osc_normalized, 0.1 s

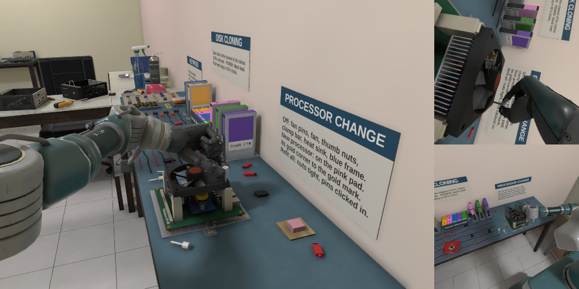R 607 -199 118, 64 -58 -51, 69 73 3, 2, tips 16 34 125, 16 58 126, 6 44 65, -10 42 58, -21 41 53. Base. Camera 371 -772 429, 34 86 -38, 93 -37 -1

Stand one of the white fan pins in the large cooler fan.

[0.000, 0.000, 0.000, 0.000, 0.000, 0.000, 0.96, 0.001, -0.013, 0.000, -0.001, 0.013, 0.000, 0.000, 0.000, 0.000, 0.000, 0.000, 0.000, 0.000, 0.000, 0.000, 0.000, 0.000, 0.000]
